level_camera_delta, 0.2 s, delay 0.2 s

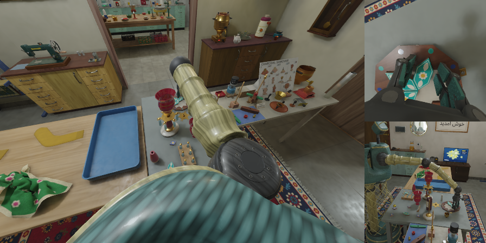R -7 782 1008, 1 100 0, 94 -1 -35, 55. Base. Head -48 49. Camera 817, 0 76 65, 100 0 0

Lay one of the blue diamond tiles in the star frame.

R502478497501500500493 B500500500
